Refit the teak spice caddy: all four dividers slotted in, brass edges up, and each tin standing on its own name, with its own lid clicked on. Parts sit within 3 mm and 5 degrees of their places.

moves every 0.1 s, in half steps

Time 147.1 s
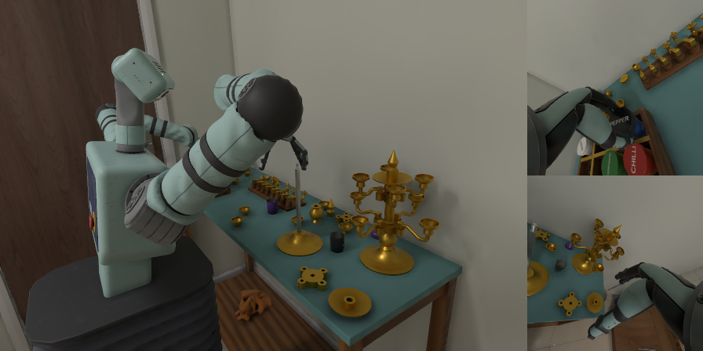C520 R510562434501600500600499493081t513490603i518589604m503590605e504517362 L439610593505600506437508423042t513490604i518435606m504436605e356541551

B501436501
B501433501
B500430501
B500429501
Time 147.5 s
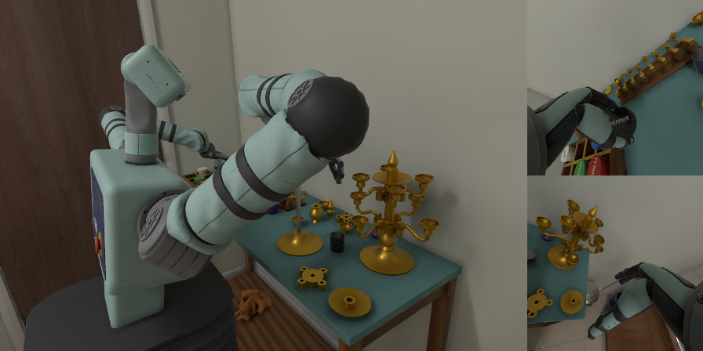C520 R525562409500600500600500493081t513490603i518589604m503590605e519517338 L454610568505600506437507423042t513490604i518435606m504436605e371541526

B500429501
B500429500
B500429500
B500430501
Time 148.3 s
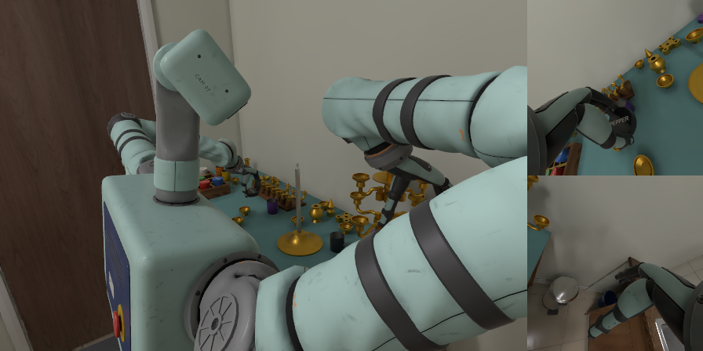C520 R557562358500600500600500494081t513490603i518589604m503590605e551517287 L484610517505600506437508423042t513490604i518435606m504436605e401541474

B500448500
B501453500
B501460501
B500466501
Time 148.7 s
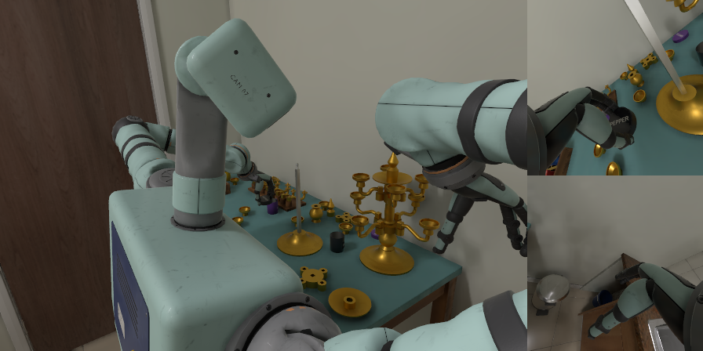C520 R568562340500600500600500494081t513490603i518589604m503590605e562517270 L496610499504600506437508422042t513490604i518435606m504436605e412541457

B500472500
B500478500
B500485500
B500493500
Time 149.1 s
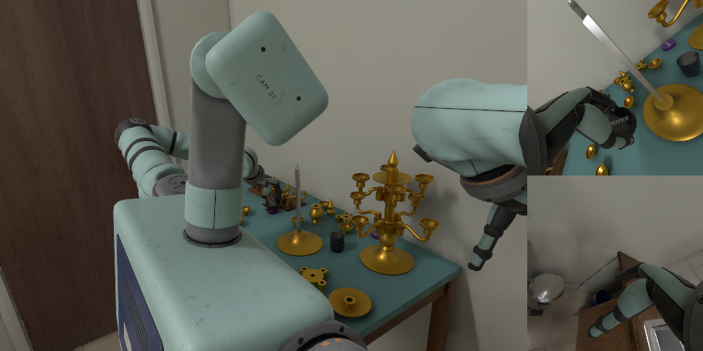C520 R573562332500600500600500494081t513490603i518589604m503590605e567517261 L501610490505600506437508422042t513490604i518435606m504436605e418541448

hold
hold
hold
hold
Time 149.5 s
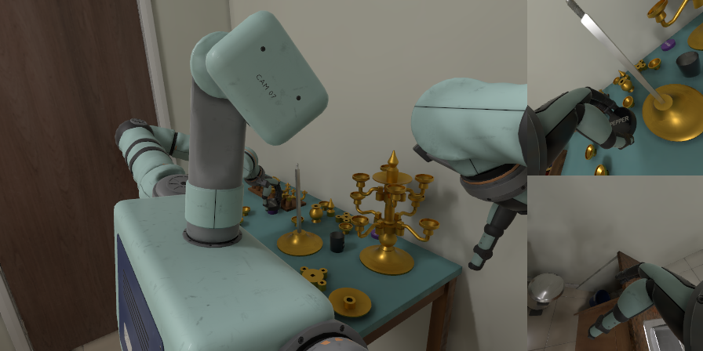C520 R573562332501600499600499494081t513490603i518589604m503590605e567517261 L500610491505600506437508422042t513490604i518435606m504436605e418541448

hold
hold
hold
hold
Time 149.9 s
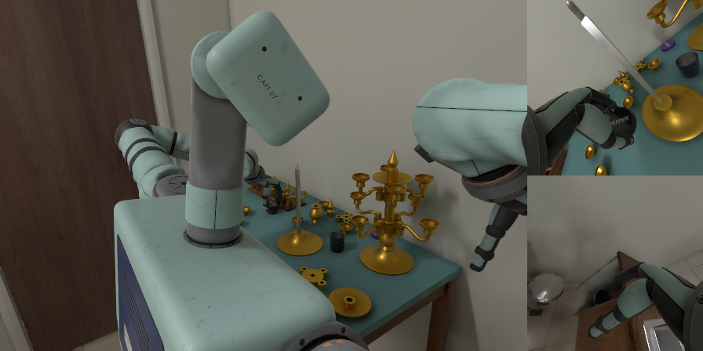C520 R573562332500600500600500494081t513490603i518589604m503590605e567517261 L501610490505600506437508422042t513490604i518435606m504436605e418541448

L504502475501504498500
L510510447502508497500
L514516421504510498500
L525520404504512498500
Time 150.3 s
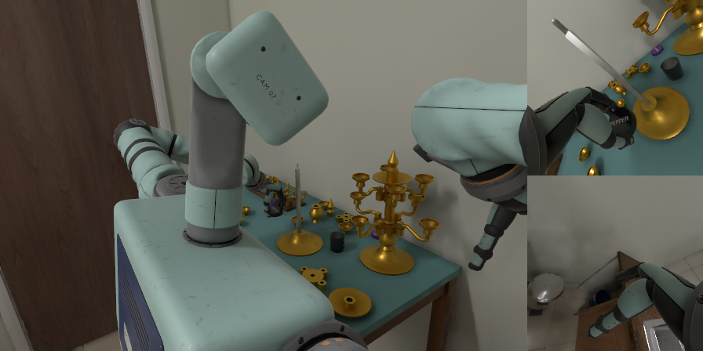C520 R573562332500600500600500494081t513490603i518589604m503590605e567517261 L503613481506600508434510426042t513490604i518435606m504436605e417541447

L544522405504514495500
L562524421504514495500
L583520452502512497500
L599514484500510497500
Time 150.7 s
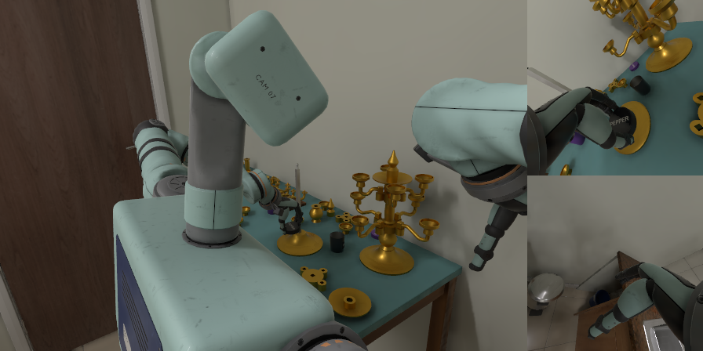C520 R573562332501600500600499494081t513490603i518589604m503590605e567517261 L516618465510599510427514433042t513490604i518435606m504436605e429544455

L606508509500508497500e601514536
L602504524502506497500
L595504526
L584508525501502498500
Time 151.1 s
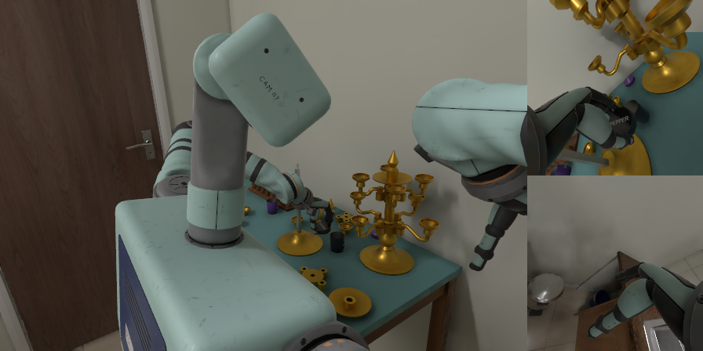C520 R573562332501600500600499494081t513490603i518589604m503590605e567517261 L539621469511599509424515436042t513490604i518435606m504436605e450547461

L552516517501502498500
L520522507
L503514502
hold
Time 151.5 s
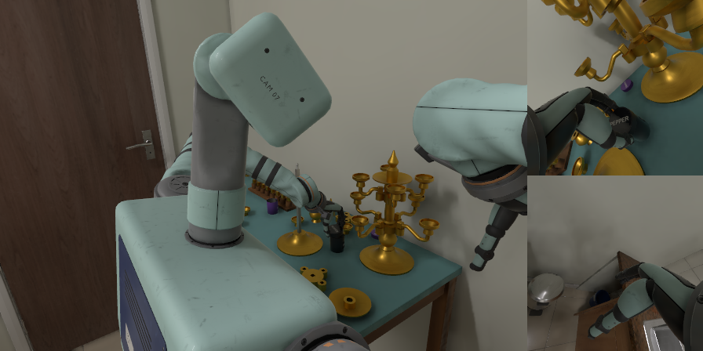C520 R573562332500600500600500494081t513490603i518589604m503590605e567517261 L546625471512599510424515437042t513490604i518435606m504436605e458550462

hold
hold
hold
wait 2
L497498500
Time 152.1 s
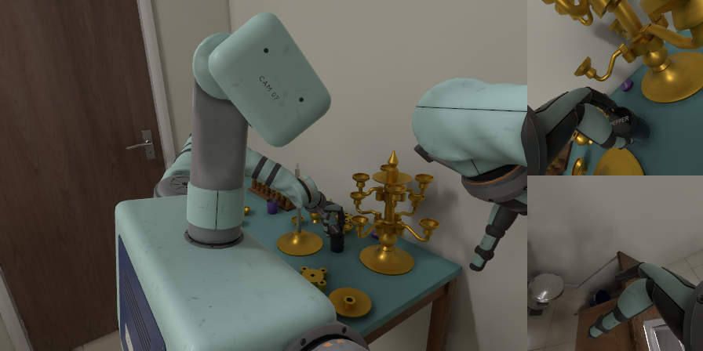C520 R573562332500600500600500494081t513490603i518589604m503590605e567517261 L546625471512599510424515437042t513490604i518435606m504436605e458550462

hold
hold
hold
L502502501
L505506506502500501500
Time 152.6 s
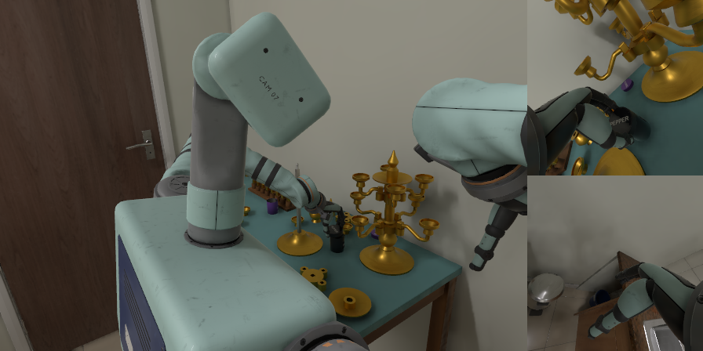C520 R573562332500600500600500494081t513490603i518589604m503590605e567517261 L546626472512599510424516437042t513490604i518435606m504436605e458551462

L505508506
L506508505
L506508505
L506508505
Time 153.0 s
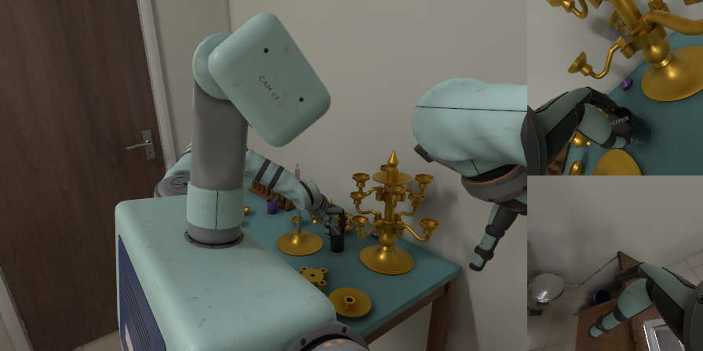C520 R573562332500600500600500494081t513490603i518589604m503590605e567517261 L548628473511599510424515437042t513490604i518435606m504436605e460552462

L505506504494500508500
L504508501488500516500
L503514500486500515500
L501516498489500512500e528494496
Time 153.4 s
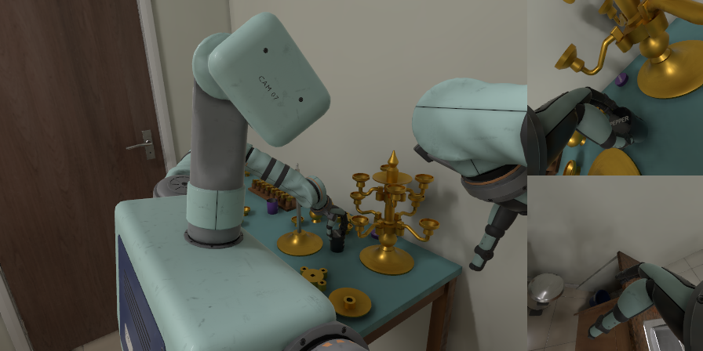C520 R573562332500600500600499494081t513490603i518589604m503590605e567517261 L549631474503600503423504437042t513490604i518435606m504436605e464552462

L498512499
hold
hold
hold
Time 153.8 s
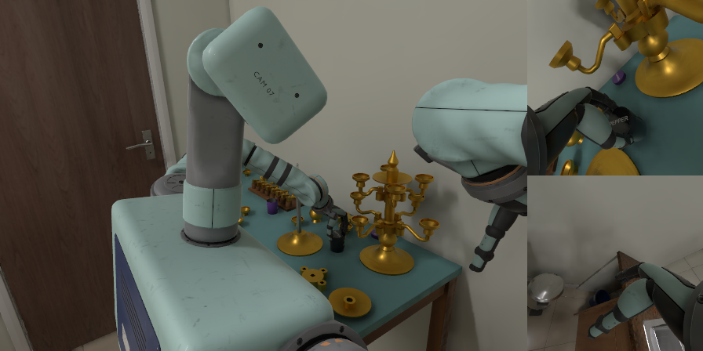C520 R573562332501600500600499494081t513490603i518589604m503590605e567517261 L549632474501600501423501436042t513490604i518435606m504436605e466551461

L497502498t503477496i500515497m499509498
L495494496
L489482492501502498500
L478468483
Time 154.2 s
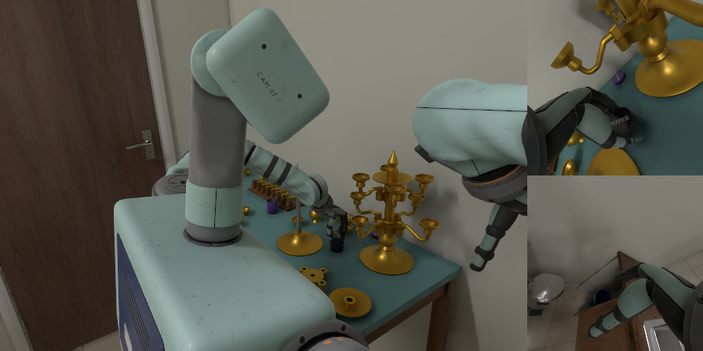C520 R573562332500600500600500494081t513490603i518589604m503590605e567517261 L548631473501600501422501437042t514490604i518435606m502436605e465550461

L454462465500500500500
L434462448
L424462451500496500500
L419464464500490500500
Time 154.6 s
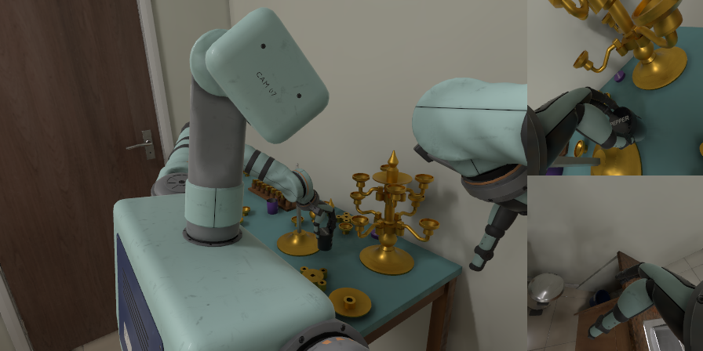C520 R573562332500600500600500494081t513490603i518589604m503590605e567516261 L536623465501600502423502436042t514490604i518435606m502437605e451545461

L411464486499484502500
L406464502499478502500
L406462512499474502500t500476496m501507499
L409460522499470502500
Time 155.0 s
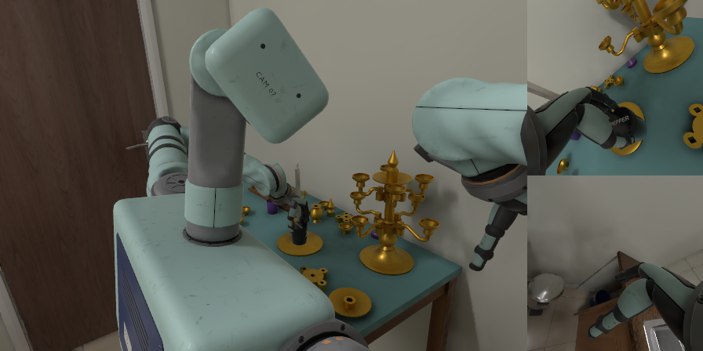C520 R573562332500600500600500494081t513490603i518589604m503590605e567517261 L516616464501600502434502425042t514490604i518435606m502436605e432542455

L416456535499468502500
L427452548499466502500e435502464
L438452559499464502500e453506472
L450452563499464502500
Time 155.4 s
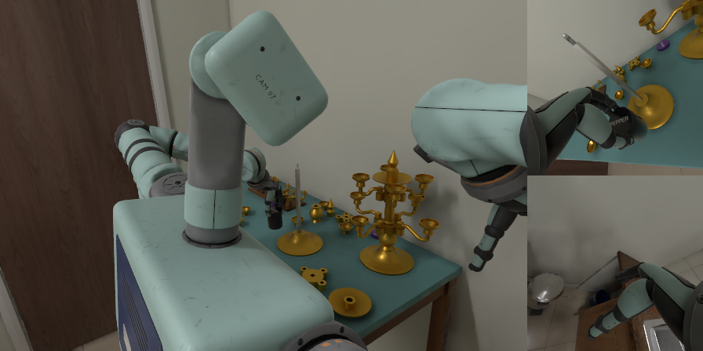C520 R573562332500600500600500494081t513490603i518589604m503590605e567517261 L500606474501600501455501411042t513490605i519435606m503436606e417542447

L462460554500472503500
L474472538502480501500
L487482520
L496490505500496500500
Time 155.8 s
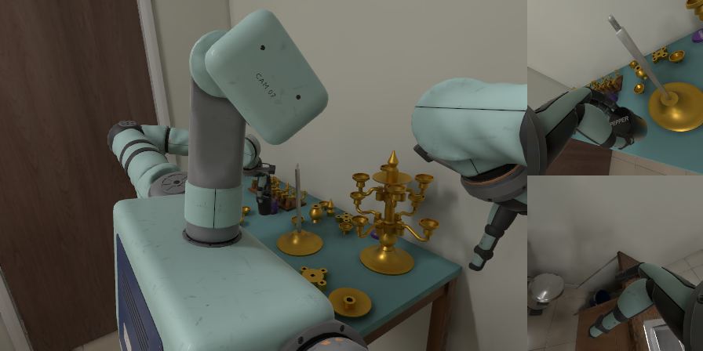C520 R573562332500600500600500494081t513490603i518589604m503590605e567517261 L494600483500600500469501405042t513490605i519435606m503436606e414542445

hold
L500496497502500501500m501508498
hold
hold
